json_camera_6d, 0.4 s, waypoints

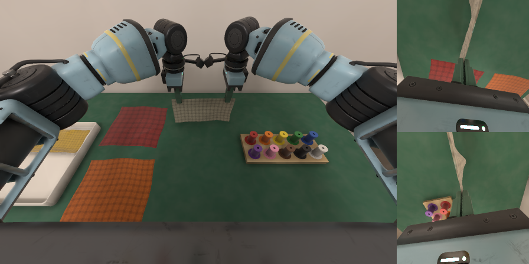R 114 -131 517, -1 61 79, -2 -79 61, 2. L -76 -129 521, 0 62 78, 1 78 -62, 2. Base. Head 0 52. Camera 480, 0 -62 -79
{"right": {"position": [0.114, -0.131, 0.517], "rotation": [-1.000, 0.012, -0.018, -0.021, -0.791, 0.611], "gripper": 0.002}, "left": {"position": [-0.076, -0.129, 0.521], "rotation": [1.000, -0.008, 0.007, 0.011, 0.785, -0.619], "gripper": 0.002}, "base": [0.000, 0.000, 0.000], "head": [0.001, 0.906]}

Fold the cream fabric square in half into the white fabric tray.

{"right": {"position": [0.115, -0.145, 0.499], "rotation": [-1.000, 0.012, -0.017, -0.020, -0.792, 0.610], "gripper": 0.000}, "left": {"position": [-0.076, -0.142, 0.504], "rotation": [1.000, -0.008, 0.008, 0.011, 0.785, -0.620], "gripper": 0.002}, "base": [0.000, 0.000, 0.000], "head": [0.001, 0.906]}
